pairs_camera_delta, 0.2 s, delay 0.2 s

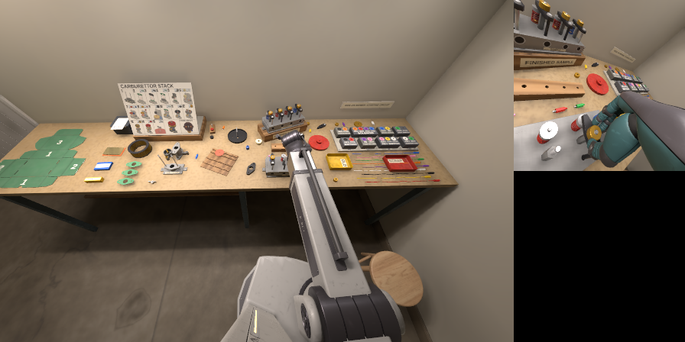R 218 -81 919, -1 58 82, 75 -54 39, 22, tips 15 28 122, 24 64 123, 6 64 123, -8 31 78, -18 32 70. Base. Camera 1678, 0 -58 -82

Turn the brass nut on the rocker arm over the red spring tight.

position x=+0 y=+1 z=+0 rotation rx=+0.0 ry=+7.3 rz=+10.1 grip=-20 thumb thumb_x=+3 thumb_y=+26 thumb_z=-10 index index_x=-2 index_y=-12 index_z=-4 middle middle_x=-1 middle_y=-15 middle_z=-6 ring ring_x=+0 ring_y=-2 ring_z=-6 little little_x=+2 little_y=-1 little_z=-6
